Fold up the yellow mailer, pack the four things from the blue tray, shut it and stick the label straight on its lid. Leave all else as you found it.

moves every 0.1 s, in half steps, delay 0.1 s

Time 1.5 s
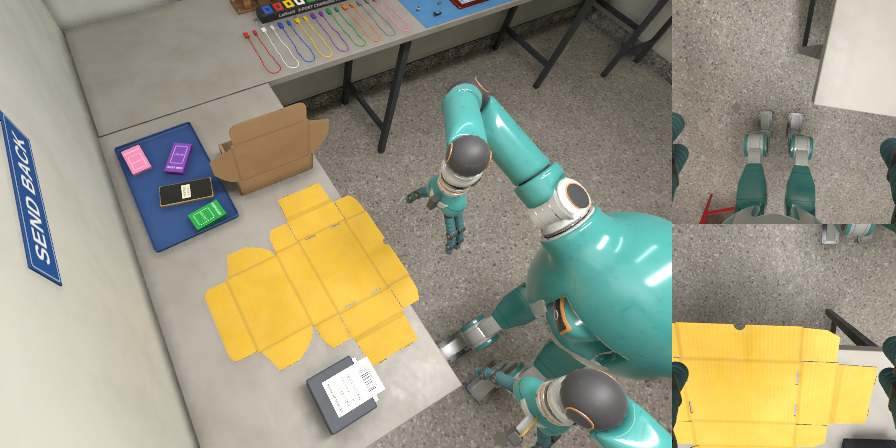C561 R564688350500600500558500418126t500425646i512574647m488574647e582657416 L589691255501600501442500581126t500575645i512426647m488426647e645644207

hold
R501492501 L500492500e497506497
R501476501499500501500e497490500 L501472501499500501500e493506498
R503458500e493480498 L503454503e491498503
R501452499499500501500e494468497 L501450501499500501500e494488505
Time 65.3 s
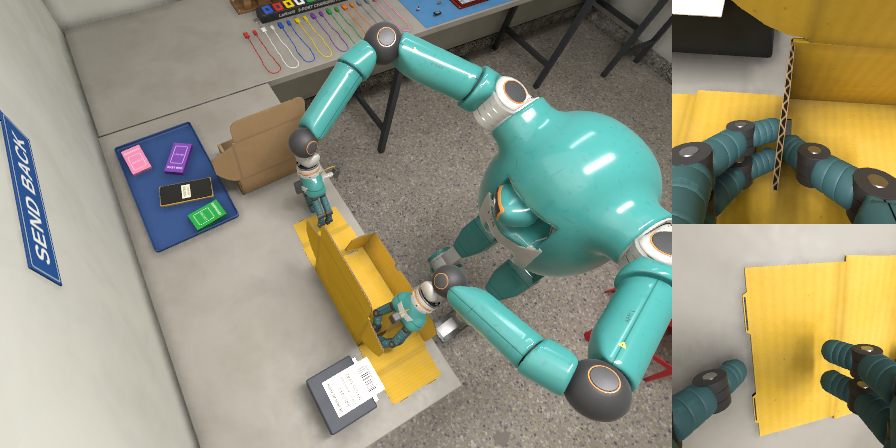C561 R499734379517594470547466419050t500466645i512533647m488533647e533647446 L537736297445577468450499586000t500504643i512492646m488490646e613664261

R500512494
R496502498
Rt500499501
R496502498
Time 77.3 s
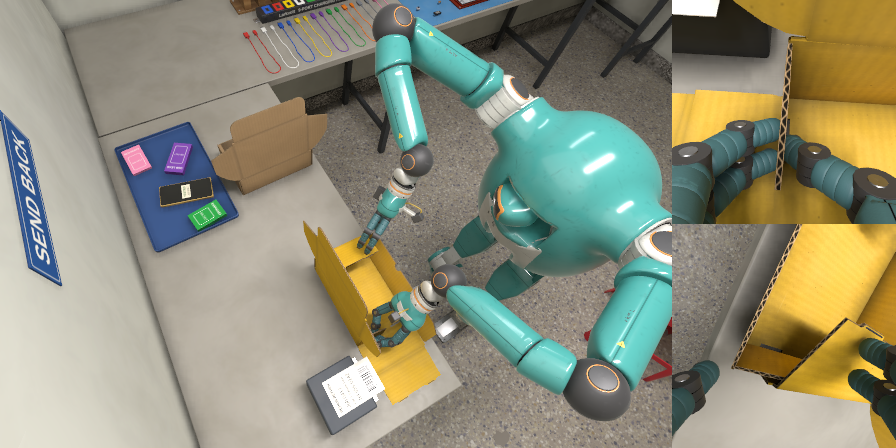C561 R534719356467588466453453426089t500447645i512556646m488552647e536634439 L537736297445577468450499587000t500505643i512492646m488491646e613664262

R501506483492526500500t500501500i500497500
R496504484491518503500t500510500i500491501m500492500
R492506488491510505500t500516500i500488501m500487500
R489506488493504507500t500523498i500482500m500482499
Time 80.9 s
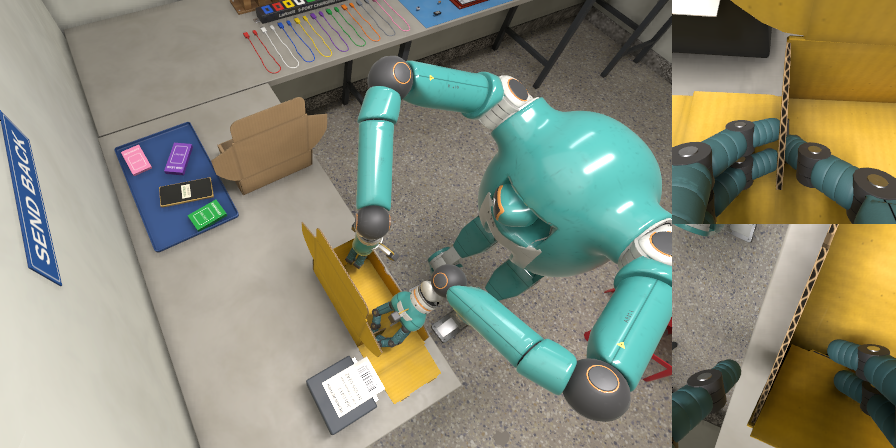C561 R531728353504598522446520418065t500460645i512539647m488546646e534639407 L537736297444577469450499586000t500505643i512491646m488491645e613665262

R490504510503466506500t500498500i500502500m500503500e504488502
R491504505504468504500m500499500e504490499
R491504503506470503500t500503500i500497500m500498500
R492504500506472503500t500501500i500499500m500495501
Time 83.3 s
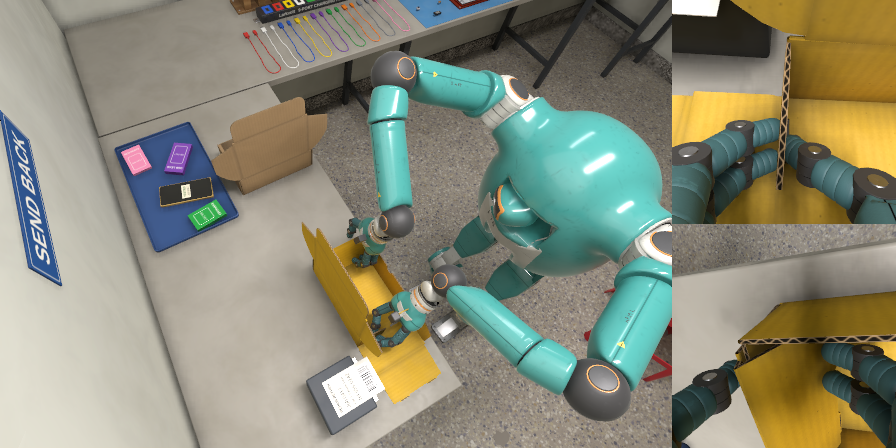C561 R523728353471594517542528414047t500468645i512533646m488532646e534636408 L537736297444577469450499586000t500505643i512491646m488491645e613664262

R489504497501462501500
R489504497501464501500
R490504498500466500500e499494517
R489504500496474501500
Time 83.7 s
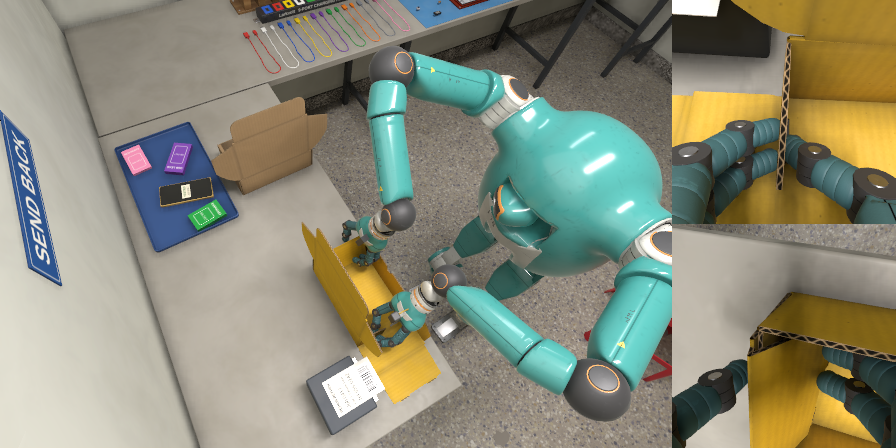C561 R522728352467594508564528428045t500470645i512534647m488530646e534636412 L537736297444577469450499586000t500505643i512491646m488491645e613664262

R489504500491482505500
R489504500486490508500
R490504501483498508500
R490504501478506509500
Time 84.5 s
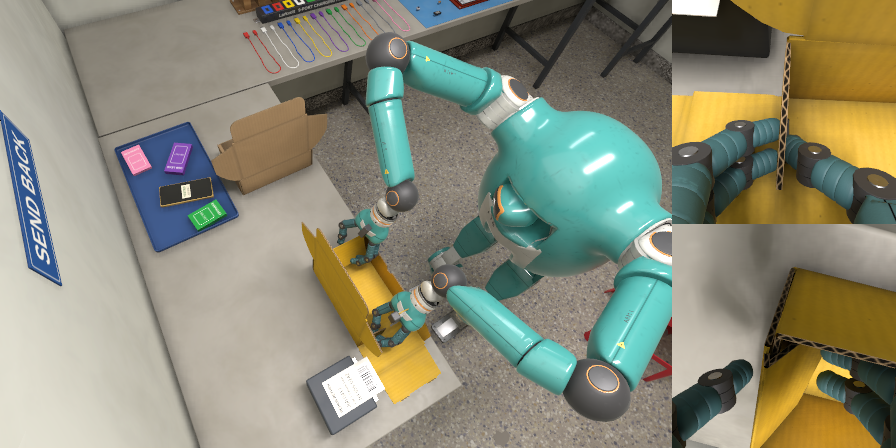C561 R520728351455588482563516425043t500470645i512531646m488530646e532638424 L537736297444577469450499586000t500505643i512491646m488491645e613665262

R493504498470520509500
R487510501473518506500i500494500m500496500
R481516506477516505500t500503499i500494499m500496499
R486514508487510504500t500503499i500494499m500496499
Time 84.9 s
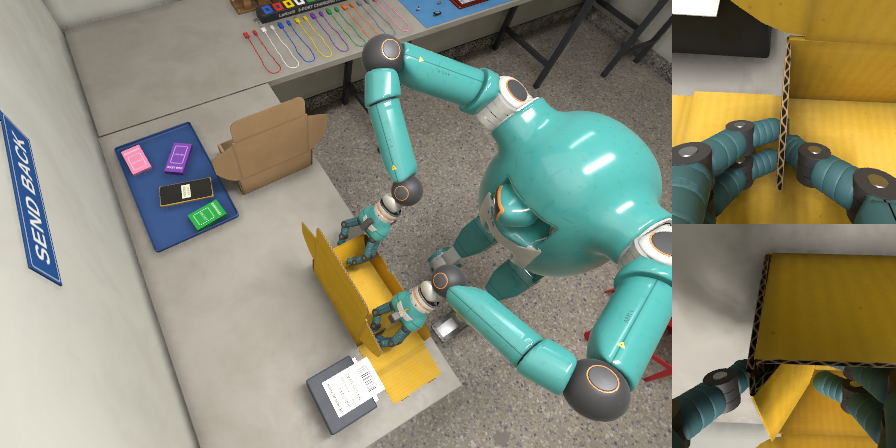C561 R518729351447580470552502414036t500474645i512528646m488527646e530644429 L537736297444577469450499586000t500505643i512491646m488491645e613665261

R490508504
Rt500502500
hold
hold
hold
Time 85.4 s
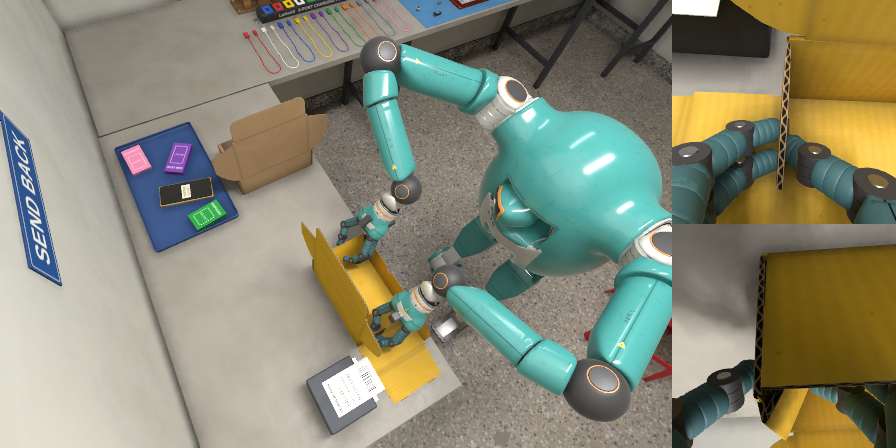C561 R517730351445578468549499413032t500477644i512528646m488523645e530645430 L537736297444577469450499586000t500505643i512491646m488491645e613665262

hold
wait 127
R490506501
R489508500501498499500
R487508501
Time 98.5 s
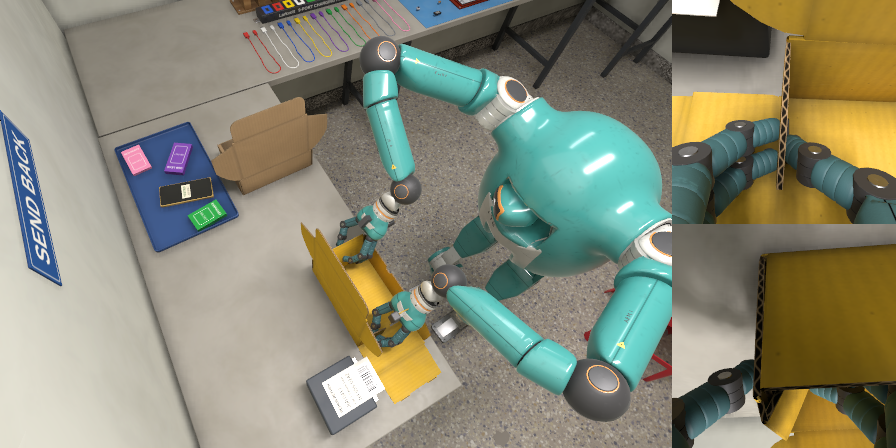C561 R517730351446578468550499413031t500477644i512528646m488523645e530645430 L537736297444577469450499586000t500505643i512491646m488491645e613665262

R487508501503498500500i500493499
R486508500503496500500t500501500m500499500
R486508500t500502500i500492499m500498500
Rt500503499i500491499m500497500
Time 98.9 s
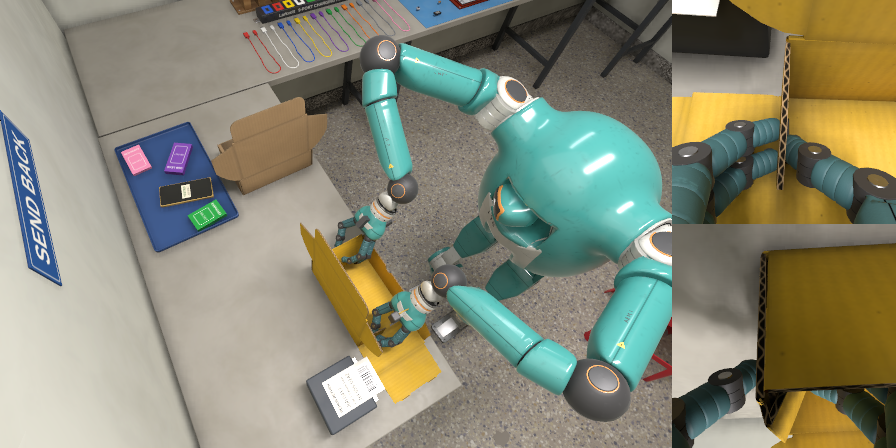C561 R516730351447578466552499415030t500478644i512528646m488523645e530645431 L537736297444577469450499586000t500505643i512491646m488491645e613665262

Rt500505499i500489499m500496500
R491506503t500505499i500488498m500495499
Rt500505499i500487498m500494499
Rt500506498i500487497m500494498
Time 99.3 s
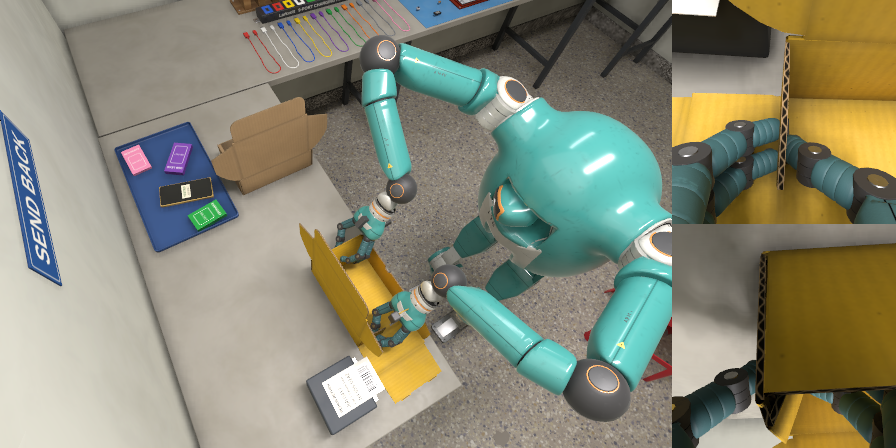C561 R516730351447578466552499415022t500483643i512525646m488520645e530645431 L537736297444577469450499586000t500505643i512491646m488491645e613665262

R491504503501500501500t500506498i500486497m500493498
Rt500506498i500486497m500493498
Rt500506498i500486496m500492498
Rt500507498i500485496m500492498
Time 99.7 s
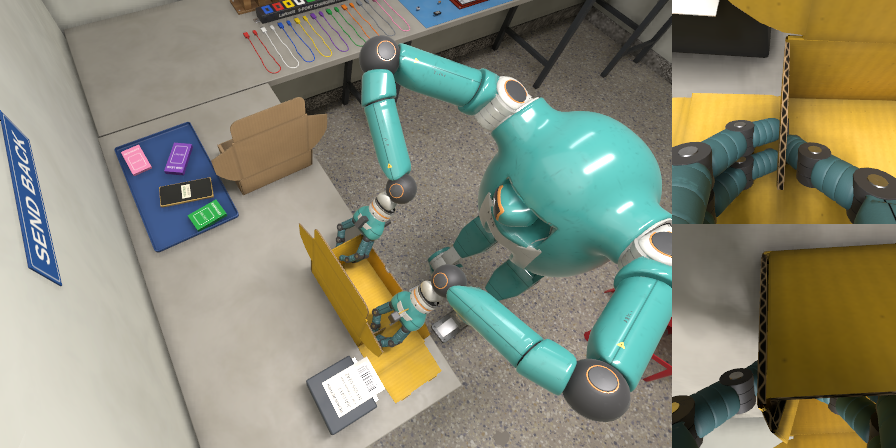C561 R515730351447578466552499415017t500486642i512522646m488517645e530645431 L537736297444577469450499586000t500505643i512491646m488491645e613665262

Rt500508498i500485496m500491498
Rt500509497i500484495m500490497
Rt500510496i500483495m500489497
Rt500511495i500482494m500488496
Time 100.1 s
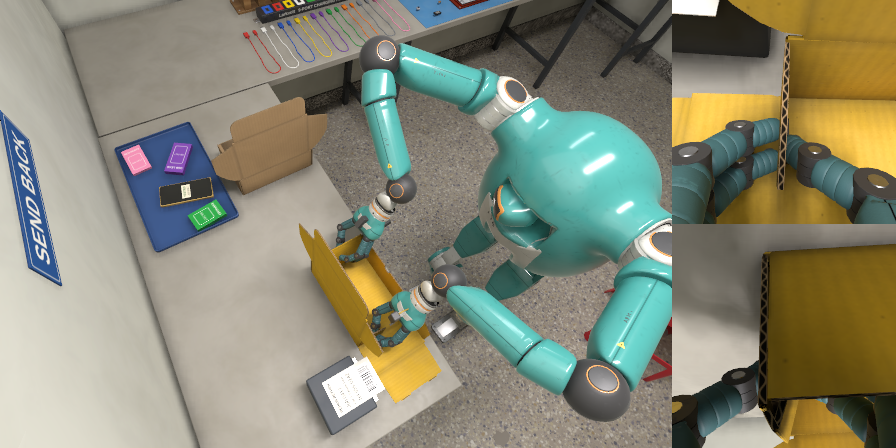C561 R515730351447578466552499415015t500487643i512521647m488517645e530645431 L537736297444577469450499586000t500505643i512491646m488491645e613665262

Rt500512495i500481494m500487496
Rt500513495i500481494
Rt500514494m500487495
Ri500480493m500486495
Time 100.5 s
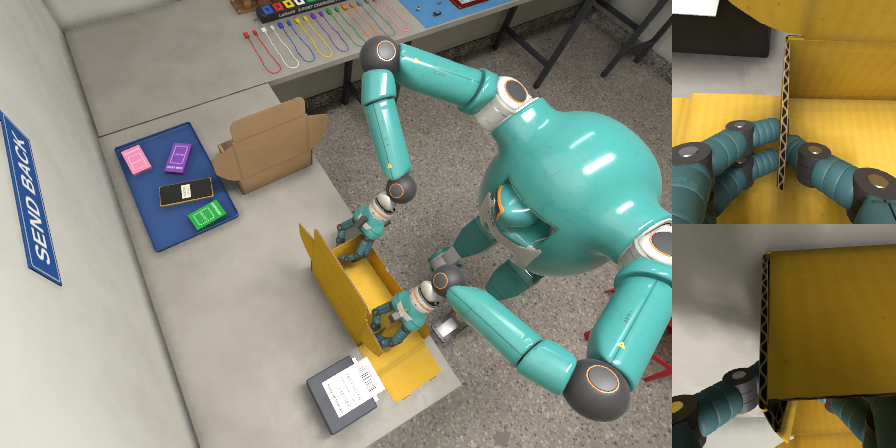C561 R515730351447577466552499415014t500487643i512520647m488516646e530645431 L537736297444577469450499586000t500505643i512491646m488491645e613665262

Rt500515493m500485494 Lt500479488i500519491m500519492
L503536494t500490495i500510497m500509497
Rt500516492i500479492m500484494 L502530496t500501500i500500501m500500501
L502524496t500501500i500498500m500498500
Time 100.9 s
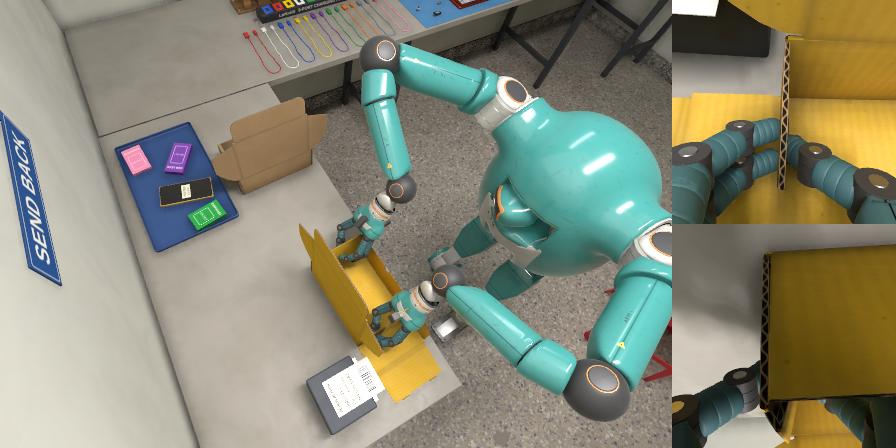C561 R515730351447578466552499415013t500488643i512520647m488516646e530645431 L537736297445577469450499586000t500507644i512491646m488492645e613664262

L500518497t500502500i500497500m500496501
L499512499t500502499i500496499m500494501
L499504499t500507500i500494500m500491502
L500486500t500509501m500488503
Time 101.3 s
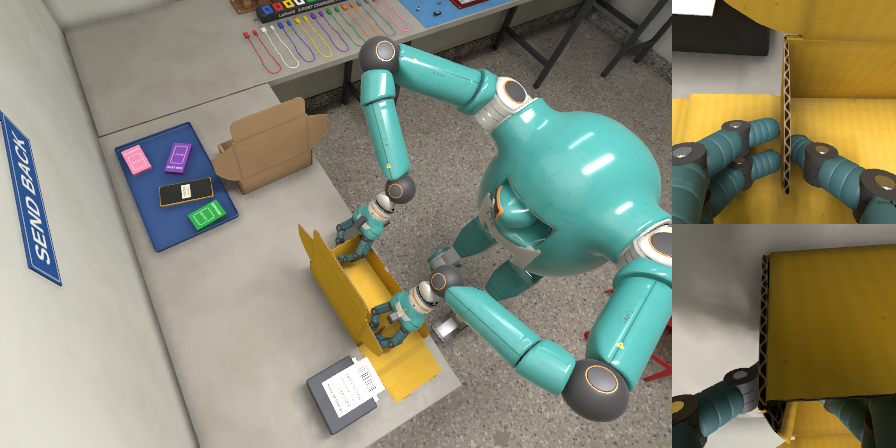C561 R515730351447578466552499415012t500488643i512519647m488515646e530645432 L536736297446579469450499587005t500511644i512487646m488490644e613664262

L504462502m500487503
Rt500511495i500484494m500489496 L508440506t500504501m500496501
Rt500510496i500485495m500490496 L514432509i500499500m500501500
L514426509m500503500e513450499
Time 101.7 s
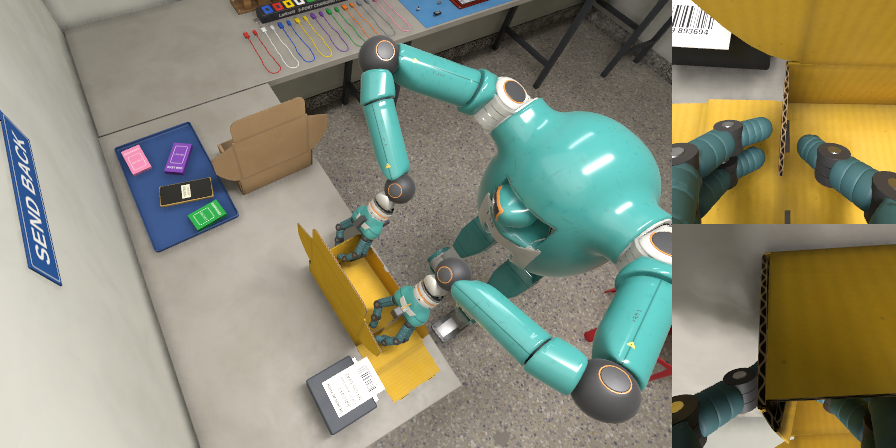C561 R515730351446578467552499415013t500487643i512518647m488515646e530645432 L538724298446579469450499586018t500518645i512484646m488480647e615657261

Rt500511495 L514426509m500501500e511448503
L499442528507500502500t500496500i500504500m500505500
L476468559518500505500m500505500
L454484576524502508500t500496500i500504500m500505500
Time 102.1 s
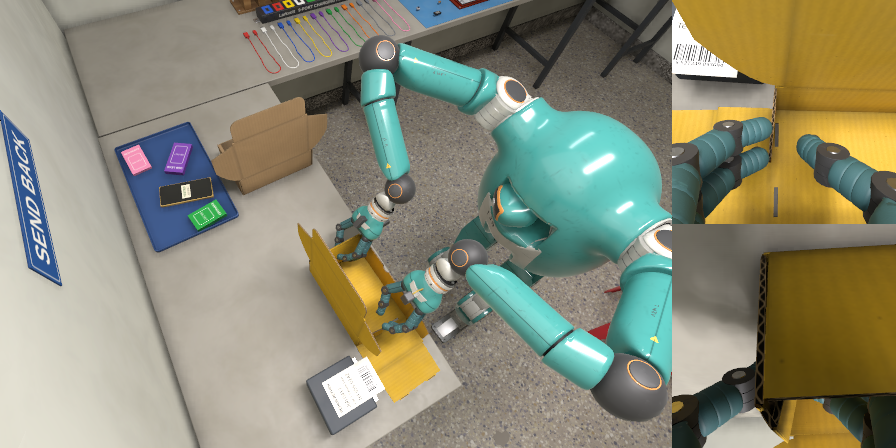C561 R515730351446578467552499415013t500486643i512518647m488514645e530645431 L537711305445579474450493586013t500515645i512486646m488485647e614650263

L442490579527502508500t500496500i500504500m500506500
L437492570528502509500t500496500i500504500m500506500
L433494566527502511500t500496500i500504500m500506499
L430496566527502511500t500496500i500504500m500506499e465522536
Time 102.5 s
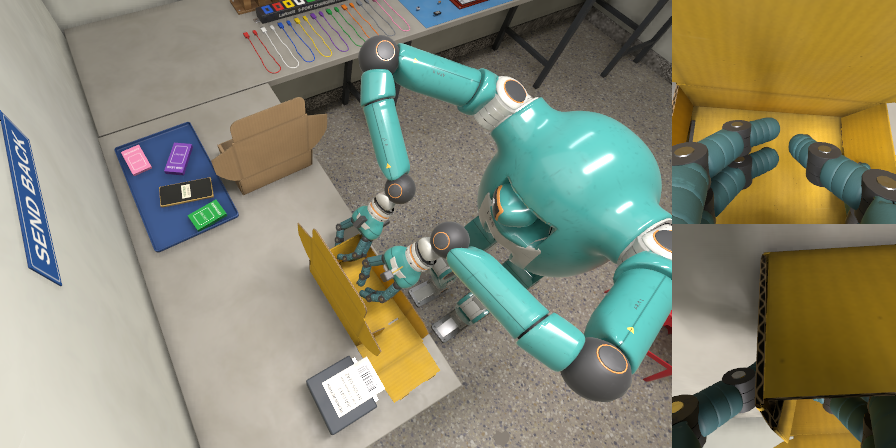C561 R515730351446578467552499415013t500486643i512518647m488514645e530645431 L524709321439579490452473583003t500511645i512490646m488491647e606655270

L430500566527502511500t500496500i500504500m500505500
L432508564527504511500t500496500i500505500
Rt500514494i500484494m500489496 L434520564527504511500t500497499i500503499m500502499
Rt500512495i500486495m500491497 L442528560522502509500t500489495i500509496m500508496
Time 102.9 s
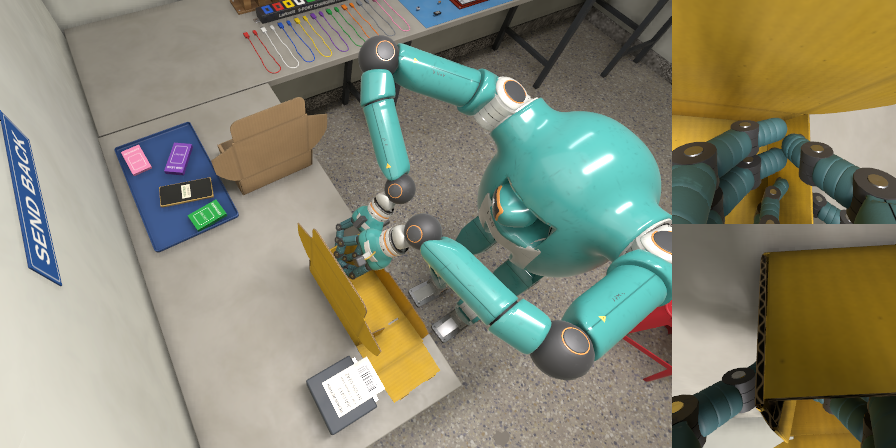C561 R515730351446578467552499415012t500487643i512518647m488514645e530645431 L508711336433574507456454577000t500507645i512495646m488495647e599662278

L455532551517500506500t500481489i500515492m500515492
Rt500514494i500484494m500490496 L471524533510500505500t500481490m500515493
Rt500512494i500486494m500491496 L488512514t500489494i500508496m500509496
Rt500513494i500485494m500490496 Lt500496498i500503499m500504498
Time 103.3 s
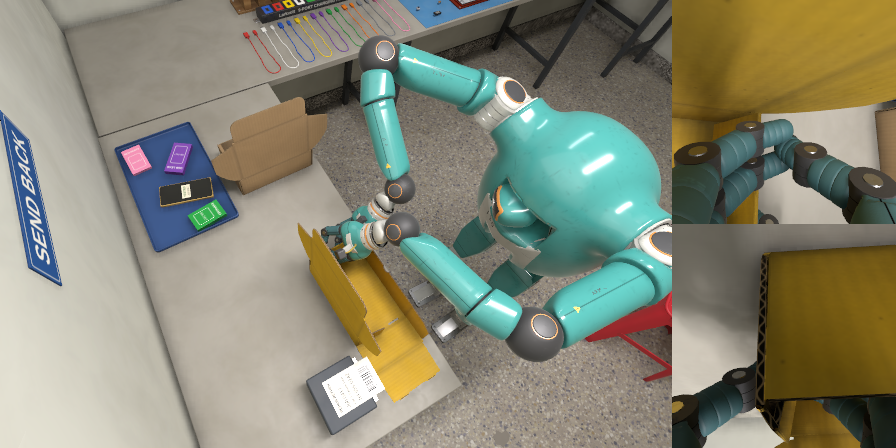C561 R515730351446578467552499415012t500487643i512518647m488514645e530645431 L501715343431571513458446573000t500502643i512498645m488498645e595668285

Rt500511495i500486495m500491497 Lt500502501i500498501m500499501
hold
Rt500514494i500485494m500490496 Lt500501500
Rt500516493i500483493m500488495
Rt500518491i500481492m500486494 L503500500m500501499
hold
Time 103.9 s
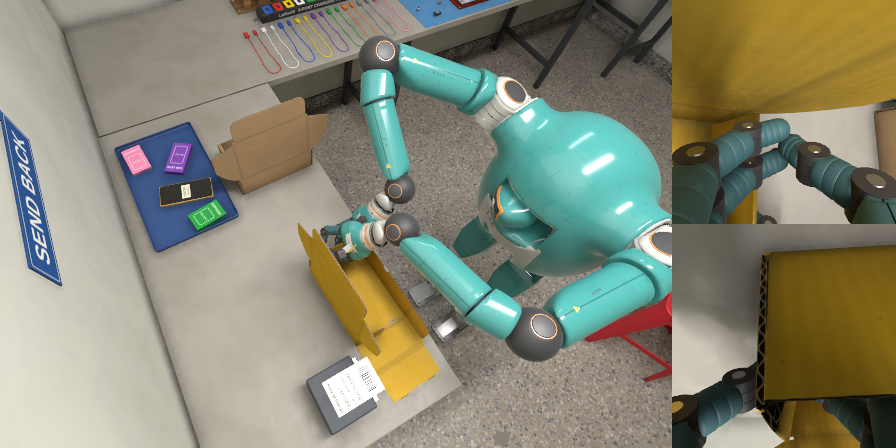C561 R515730351446578467552499415012t500487643i512518647m488514645e530645431 L501715343431571513458446573000t500505644i512496646m488496646e595668284

Rt500519491i500479492m500484494 L503500500
Rt500514494i500483494m500488496 Li500501500
Rt500512496i500486495m500490497 Lt500499500
Rt500513495i500484494m500489496 L500502500
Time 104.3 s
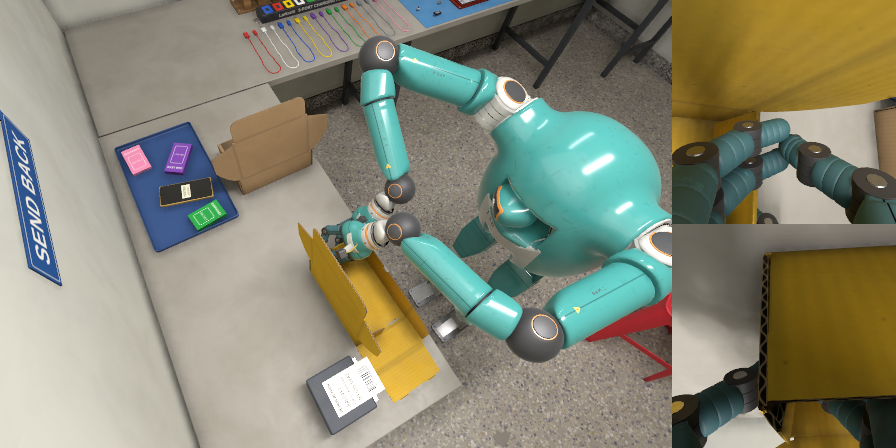C561 R515730351446578467552499415011t500487643i512517647m488514646e530645431 L502715343431571513458446573000t500505644i512496646m488497646e595668284

Rt500513495i500485494m500490496 L496512498
R500504500t500511495i500486495m500491496 L493524498
R500506500t500510496i500488495m500492497 L496528496t500499500m500501500
Rt500508497i500489496m500493498 L502524493500502500500
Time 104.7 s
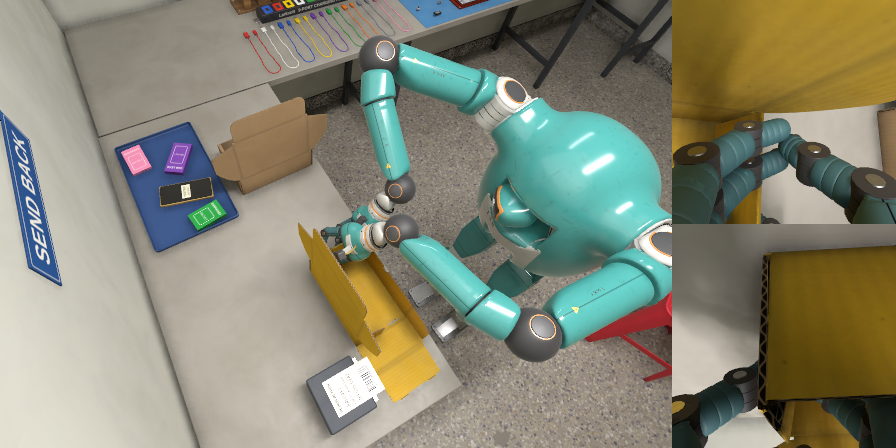C561 R515730351446578467552500415011t500487643i512517647m488514646e530645431 L501718343431571513458446573000t500505644i512496646m488497645e595670284

R500508500m500494498 L505528490
Rt500507498i500490497 L506534489
R499508499501500499500i500491497m500495498 L506538489
Rt500507497 L507542490t500497498m500492504
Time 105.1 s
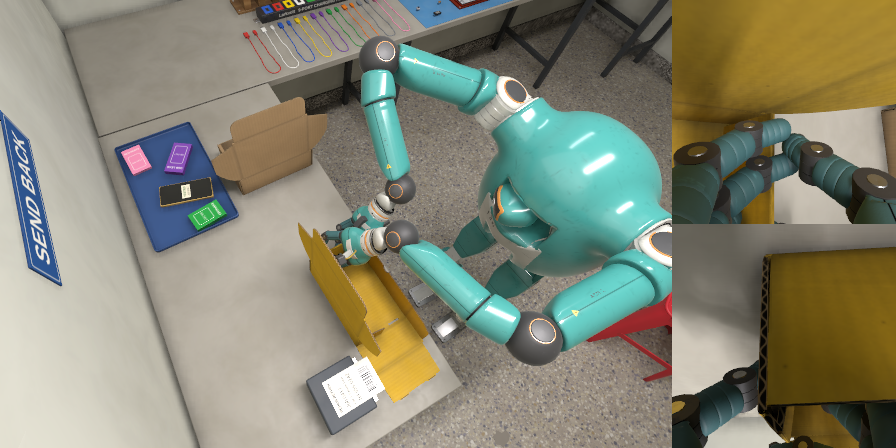C561 R515731351446577467552500415010t500487644i512515647m488513646e530646431 L502720342430570514459445573000t500508646i512496646m488506642e596672282

Rt500508497m500495499 L507546490m500489505
Rt500508497i500497499 L507548490t500496498m500488505
L509550492e503516497
R500500497i500498500 L510552490t500495498m500484507
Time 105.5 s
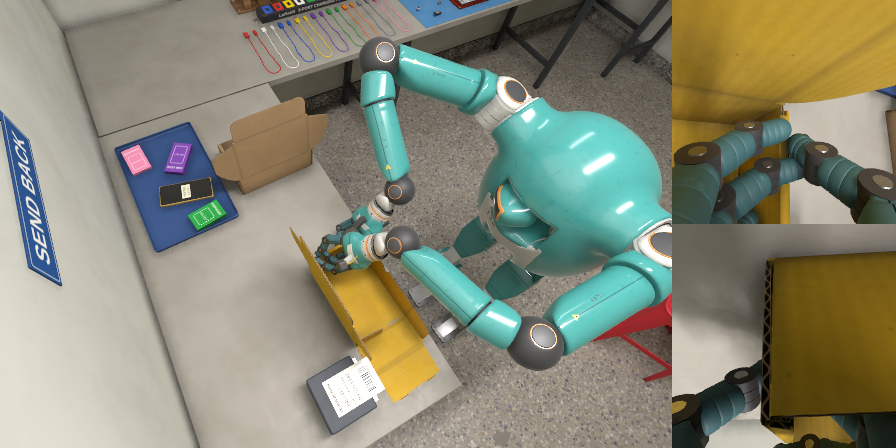C561 R515731352446578468552500414006t500488643i512511645m488511645e530646431 L502722340429569514460444573000t500511646i512497646m488512638e597673281

L510550493t500493498i500501500m500484508
Rt500508497i500497499 Lt500491497m500484509
Rm500496498
Ri500497499 Lt500490497m500484509
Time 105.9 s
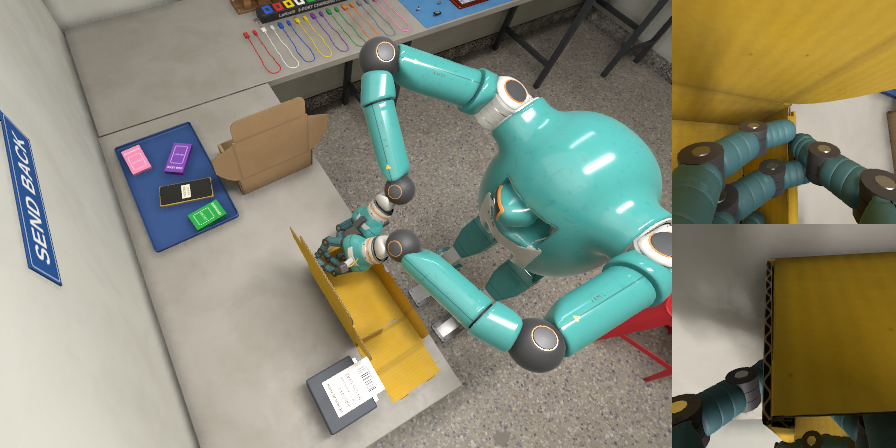C561 R515731352446578468552500414006t500489643i512511646m488511645e530646431 L503723339429569514460444572000t500512646i512500645m488514636e597673280

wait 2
R500506497t500511496i500495499m500494498 L503528503m500485510
R500510497t500518491i500489496m500488495 L500510511t500489497
R499514499500498500500t500521489i500487495m500485494e499504493 L495494518m500486509
R499518499t500522488i500487494e499502490 L492478521
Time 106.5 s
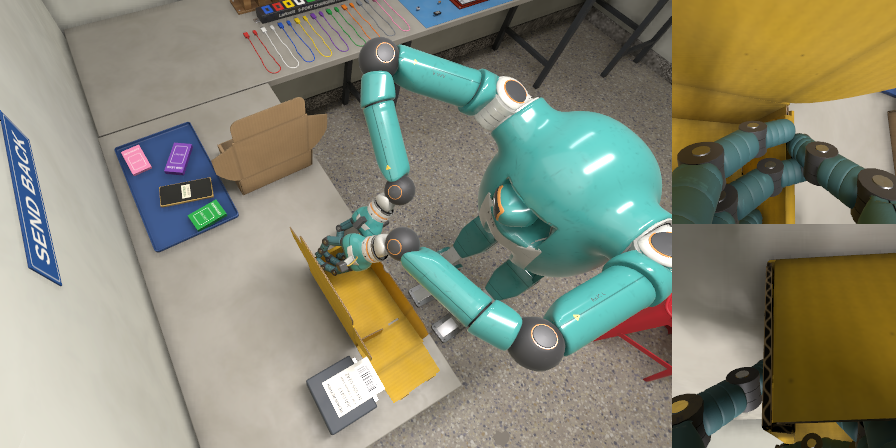C561 R514732352446578467552500414004t500489643i512510645m488510645e530646431 L502721340430571513459445573000t500509646i512498645m488510639e596672282

R499520499e497508491 L498452513500502497500t500492497i500501499m500491505
R497524497t500519490i500483492m500485493 L509434492502502496500t500493497i500502499m500494504
R499526499 L538450464502504490500t500493497i500503499
L564472443503508483500t500492496
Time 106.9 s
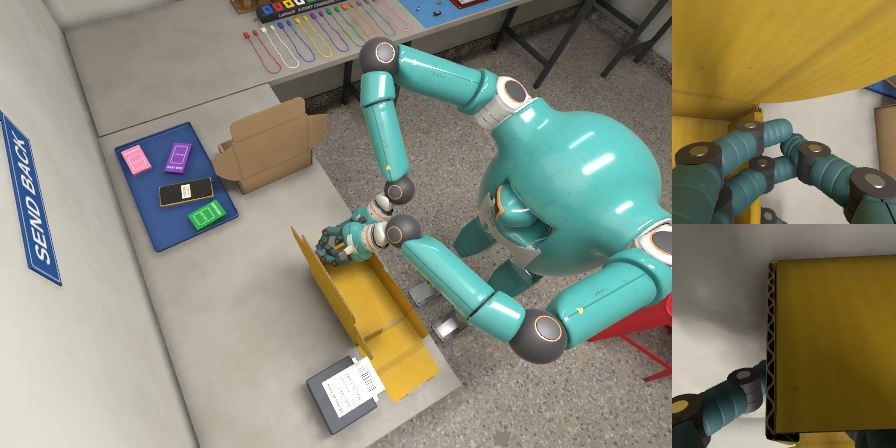C561 R514732352446577466553500415003t500490643i512510645m488510645e530646431 L503713342432572514458446573000t500506646i512497646m488506641e596666282

L574488433505510479500i500504498
L579494432506510478500
R497524500 L577498433506510478500t500496498i500501500m500492505e560484435
L579504432505510476500t500498499i500500501m500491505
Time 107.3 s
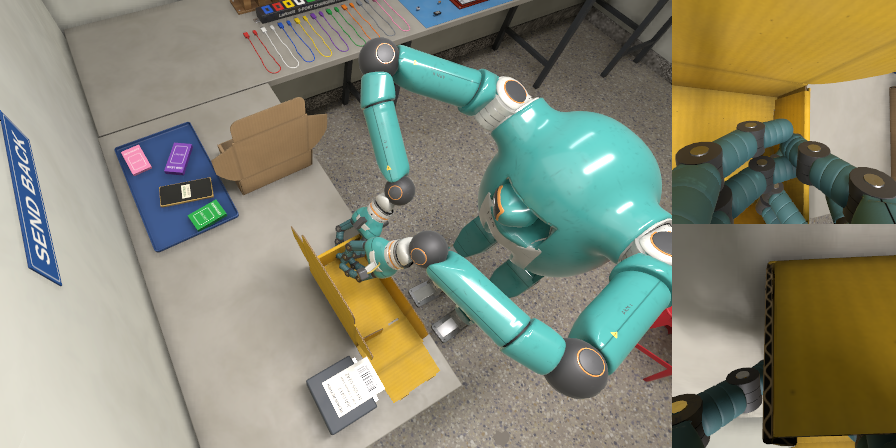C561 R514732352445577466553500415003t500489643i512510644m488510644e530646431 L521708328445581522455450574000t500506646i512498645m488506641e610661264

L579506432505510476500m500490505
R497524500503500497500 L577506433506508478500t500499499
L578508437508508482500m500490505
L581510440512510486500t500499499m500490505
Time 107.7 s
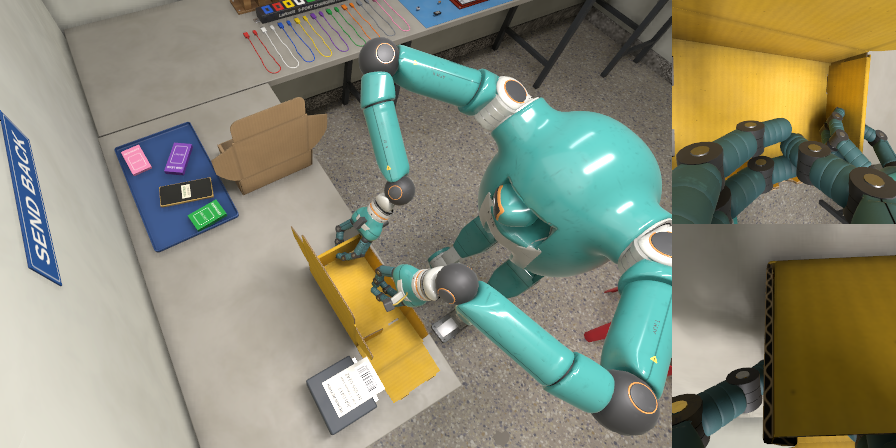C561 R514732352446577466553500415003t500489643i512510644m488509644e530646431 L540709314460587528453454575000t500506646i512497647m488506641e625661253

L585514450519510491500t500499499
L586514460526508498500i500501499m500489505
L589518466531508504500t500500499
L586524472531508504500
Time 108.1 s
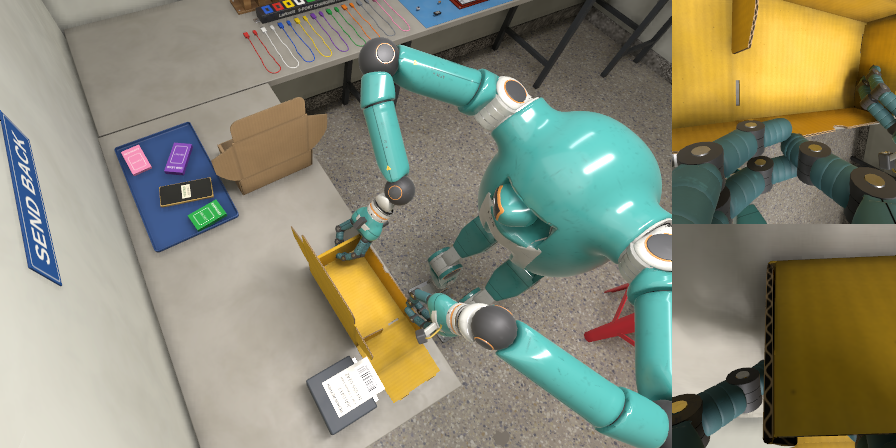C561 R514732352445577466553500415003t500489643i512510644m488509644e530646431 L559711305465583544456444570000t500507646i512497646m488505640e648665243

L577542491523506504500e590514484
L556562510513504502500t500500499m500489505
L518580513
L479584504
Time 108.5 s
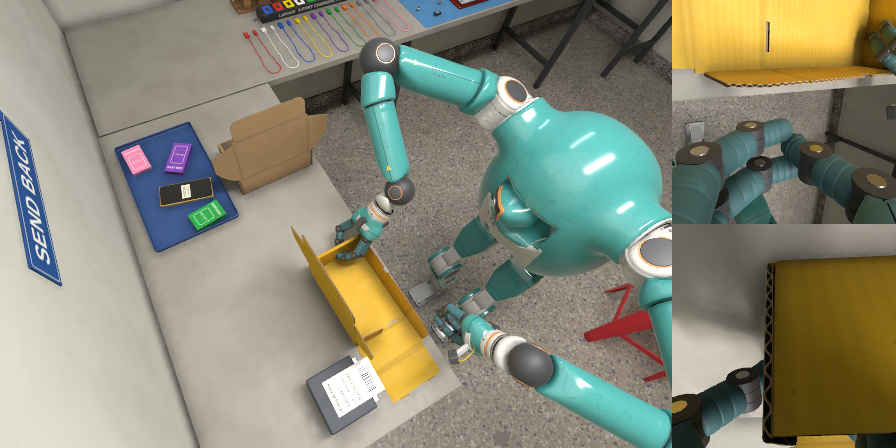C561 R514732352445577466553500415003t500489643i512510644m488509644e530646430 L574721305464574556460433563000t500507645i512497646m488505640e661670241

L459560483t500501499m500488505
L456528465
L449508460
L440500466t500501500m500488506
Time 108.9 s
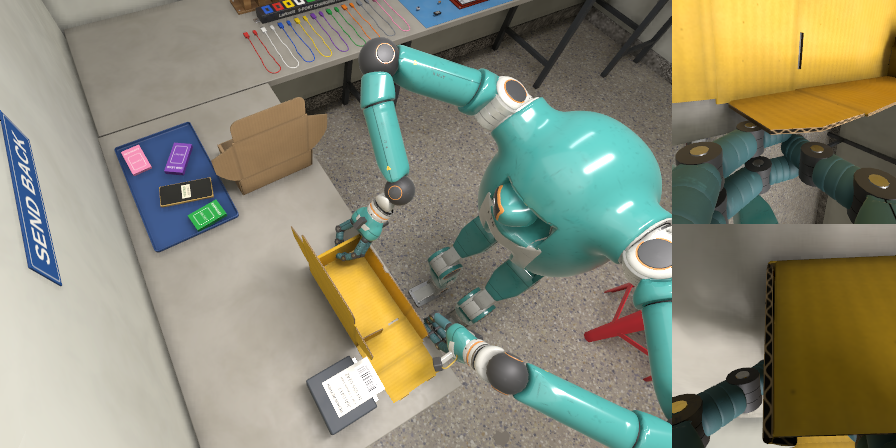C561 R514732352445577466553500415003t500489643i512510644m488509644e530646430 L567731301465574557460433563000t500507644i512497646m488505639e655677242

L434498480t500502500
L432498495m500487506
L436500516m500488506
L444500534e444502519
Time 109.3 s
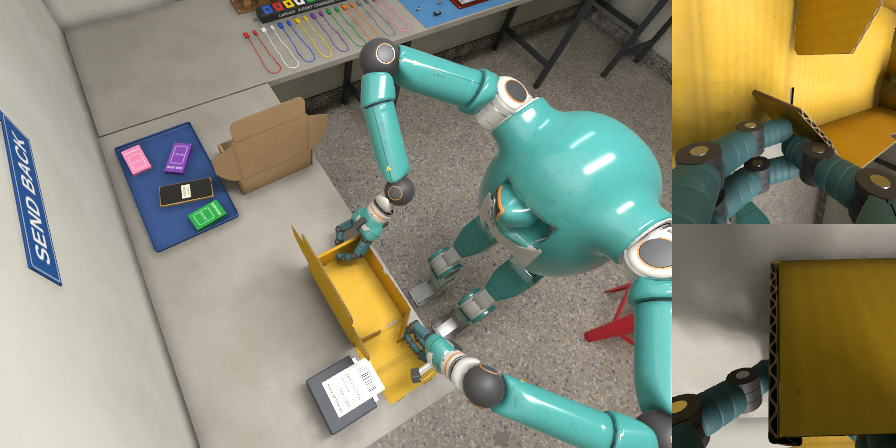C561 R514732351445577466553500415003t500489643i512510645m488509644e530646430 L553730298465574557460433563000t500508644i512497646m488499642e643680245

L456502550t500497499i500503499m500500501e451498518
L470500558t500496498i500504498m500504499
L488504563t500496498i500504498m500506498
L500504558t500499500i500502499m500504500
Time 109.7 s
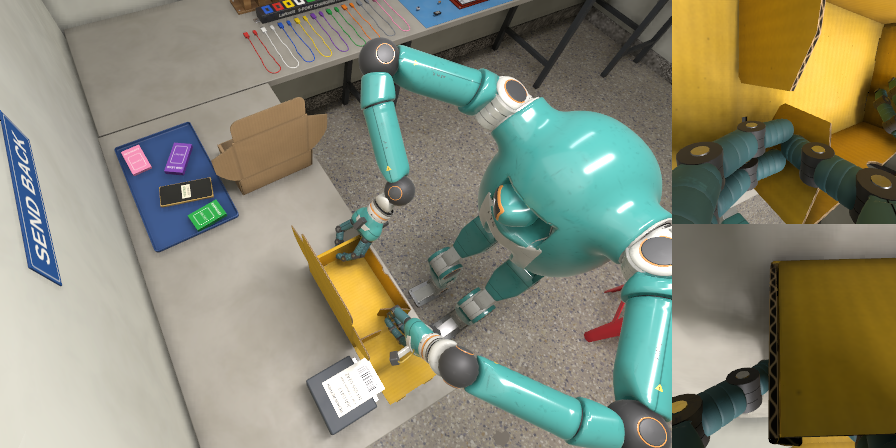C561 R514732351445577466553500415003t500489643i512510645m488509644e530646430 L545730309465575557460433563000t500506643i512498645m488495645e634680249

L503502535t500502501i500500501m500501501
L500500508
L497496473
L493488449t500496498i500503498m500504498
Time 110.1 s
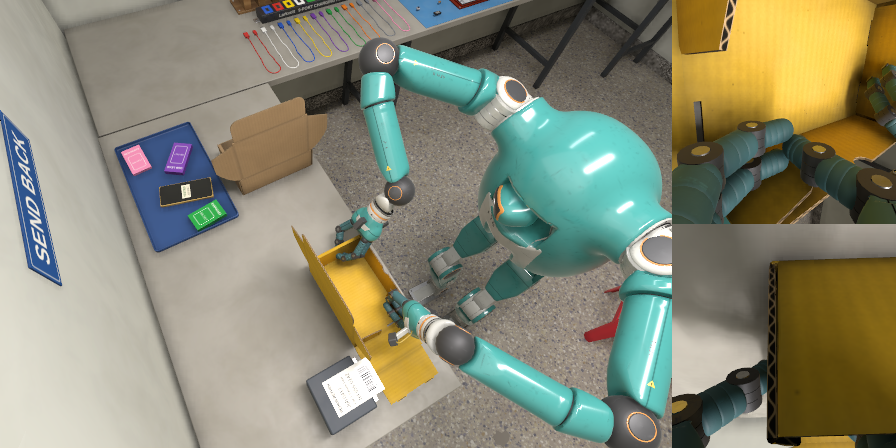C561 R514732351446577466553500415003t500489643i512510645m488509644e530646430 L546730314465575557460433563000t500508644i512498646m488496646e633679249

L497468448t500493497i500506497m500506497
L506448459t500492497i500506497m500507498
L511438465t500499500i500501499m500502500
L511442465499500499500t500502501i500499500m500499501
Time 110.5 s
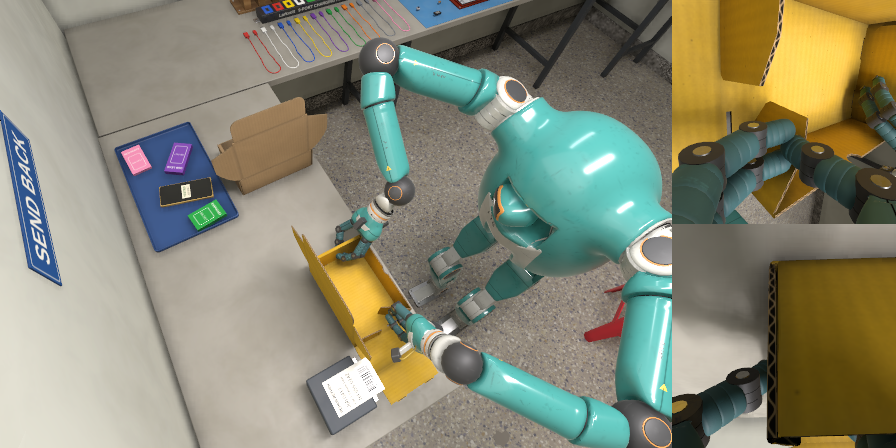C561 R514732351446577466553500415003t500489643i512510645m488509644e530646430 L547721304465574557460433563000t500506644i512499645m488498645e638675246

L511458462493500496500t500509502i500491501m500492501
L514478457489500491500t500522503i500481502m500484502
L514494451483500488500t500528501i500477501m500471501
L516504450479500487500t500522500i500476500m500475500
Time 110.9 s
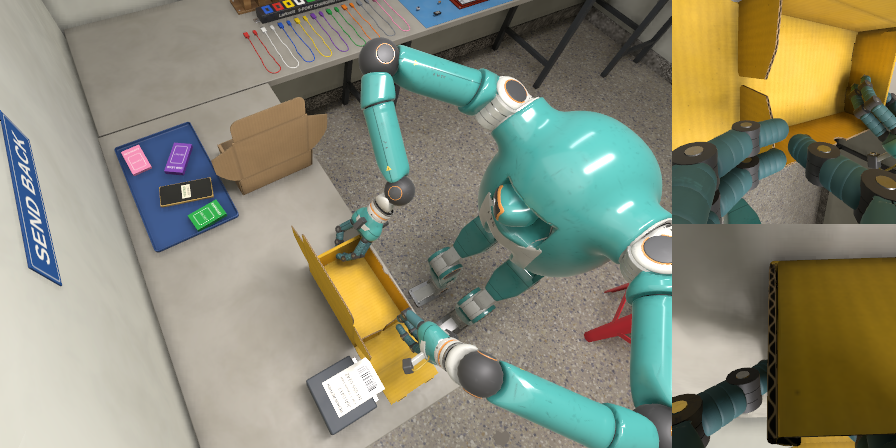C561 R514732351446577466553500415003t500489643i512510645m488509644e530646430 L550713296468579552458439567015t500520647i512487647m488488647e640669245

L516510450478500485500t500511499
L516512447479498487500i500490500e503474500
L516514450481500488500m500497500
L516518452481500488500t500499500
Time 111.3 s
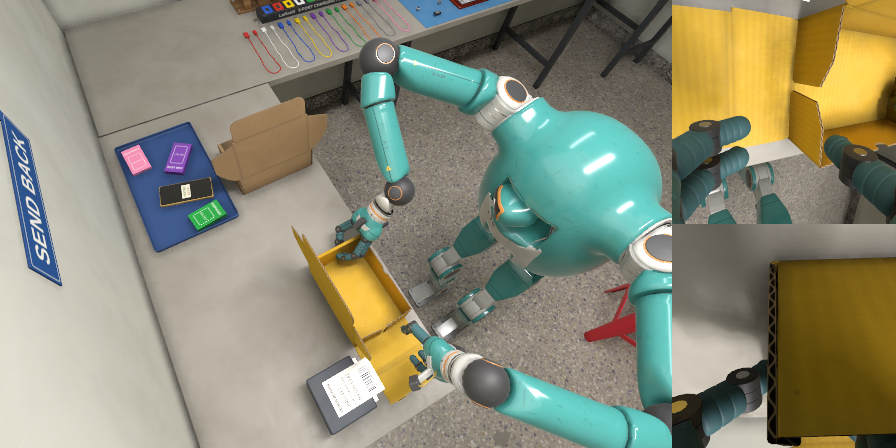C561 R514732351446577466553500415003t500489643i512510645m488509644e530646430 L555715284476589539452454575051t500536646i512468647m488467646e641664245

L514530457483500491500
L514540459489500494500
L514554465
L511560473499500499500
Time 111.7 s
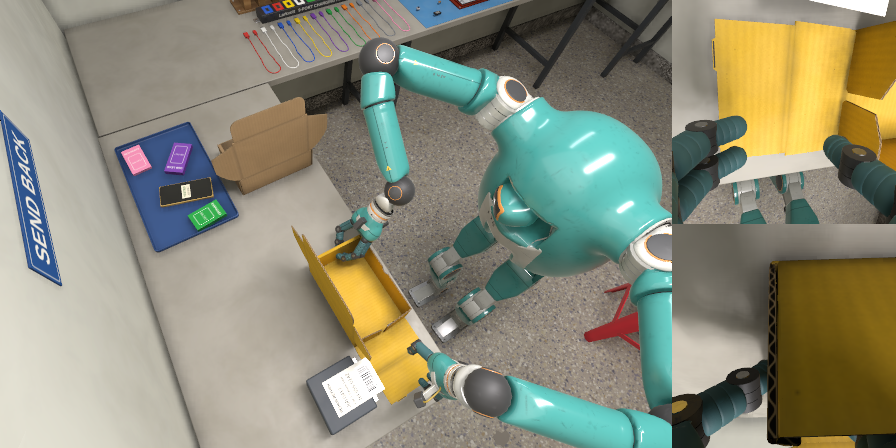C561 R514732351446577466553500415003t500489643i512510645m488509644e530646430 L559722275481594529450465579051t500535646i512467647m488467646e643665244

L508558485t500499499
L502548493
L497530497t500499500
hold
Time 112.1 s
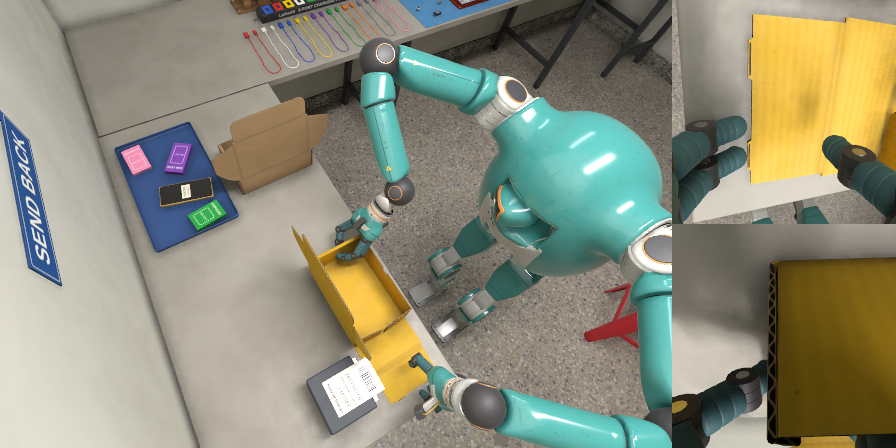C561 R514732351446577466553500415003t500489643i512510645m488509644e530646430 L561733272482594529450465579050t500534645i512467647m488467646e644670244

L497502500
hold
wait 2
L496502498
L494502497
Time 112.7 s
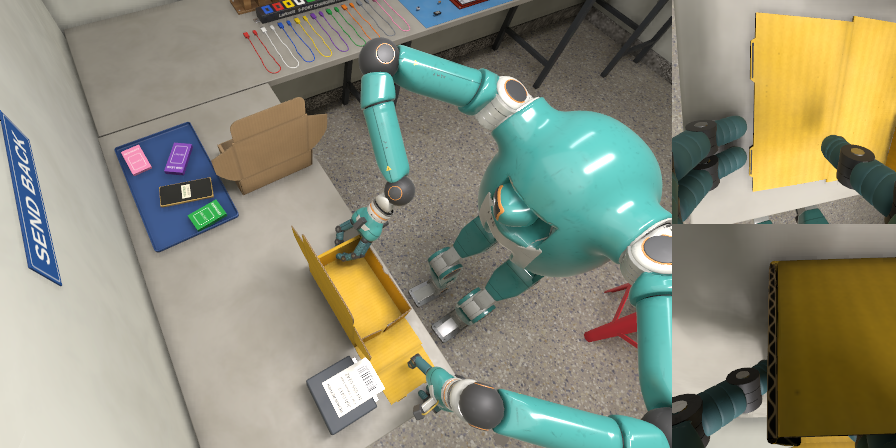C561 R514732351446577466553500415003t500489643i512510645m488509644e530646430 L561734272481594529450465579050t500534646i512467647m488467646e644670244

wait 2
L497502500
hold
L494502500
L490504501499502499500
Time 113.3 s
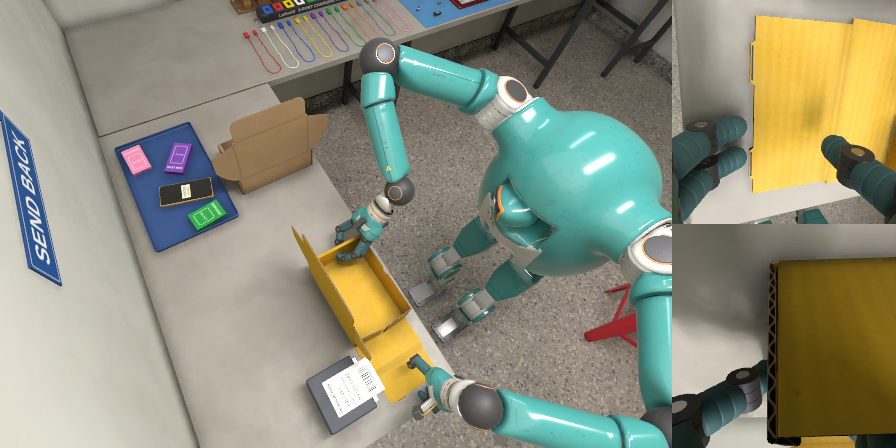C561 R514732351445577466553500415003t500489643i512510645m488509644e530646430 L560734272481594529450465579050t500534646i512467647m488467646e644670244

L489504502
L491508503500502500500
L494512500
L496514498
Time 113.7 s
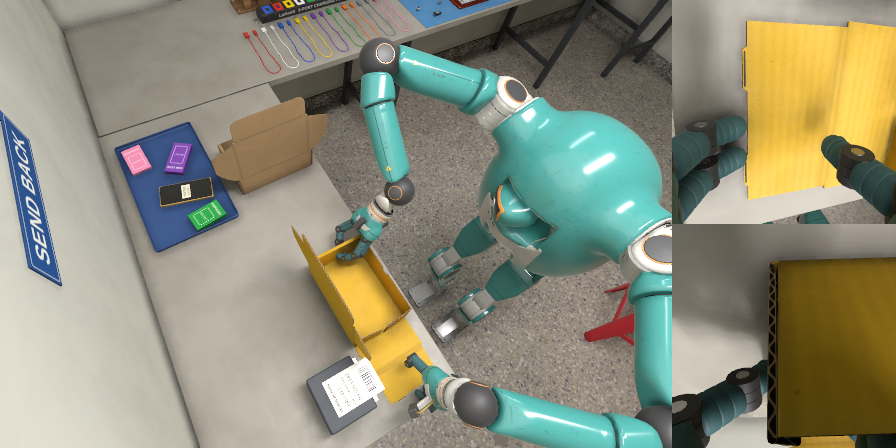C561 R514732351446577466553500415003t500489643i512510645m488509644e530646430 L559735273482594529451466580050t500534646i512467647m488467646e642671245

L497512497
R497502500500500500500 L497502500
hold
Lm500499501
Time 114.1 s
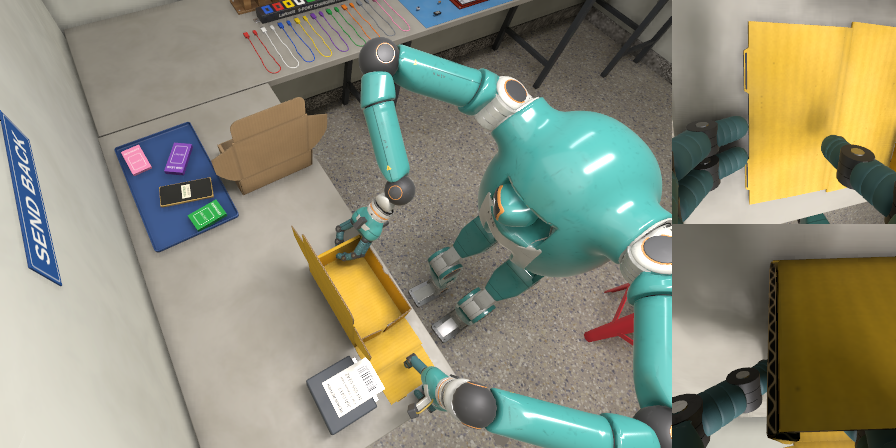C561 R514732351446577466553500415004t500489643i512510645m488510644e530646431 L559735273482594529451466580049t500534646i512468646m488468646e642671245

R499504499
hold
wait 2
L500502503
L498502504501502499500m500499500
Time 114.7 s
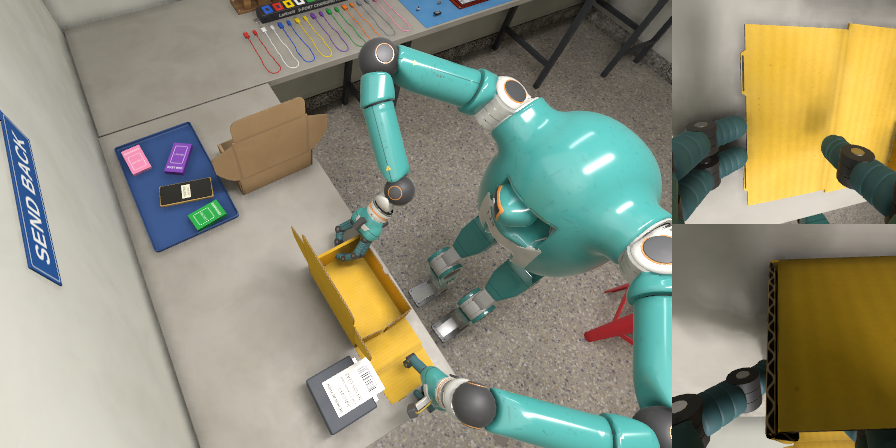C561 R514732351445577466553500415004t500489643i512510645m488510644e530646431 L559735273482594529451466580050t500534646i512467647m488467647e642671245

L497502506
L496502507
L495502510
L495502510
